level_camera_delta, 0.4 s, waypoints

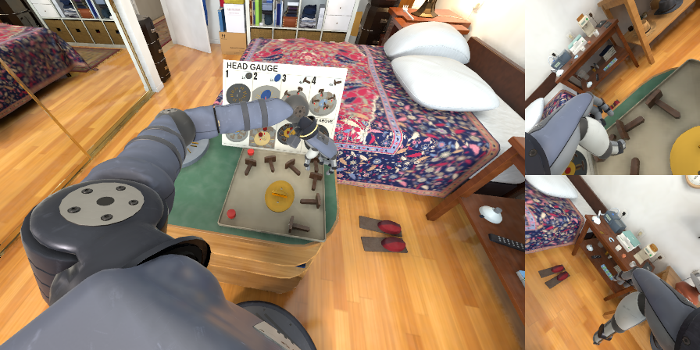R 476 260 163, 0 100 0, 97 0 23, 96, tips 15 -12 123, 21 106 124, 4 106 125, -13 107 122, -28 104 102. L 183 502 440, 0 100 0, -95 0 30, 33, tips 15 -14 124, 15 -80 125, 6 -43 74, -10 -41 66, -21 -39 60. Base. Camera 554, 0 77 64, 100 0 0

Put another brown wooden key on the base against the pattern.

R500500500 L499522500500501500499t500499500i500500500m500500499r500500499l500500500 B500500500
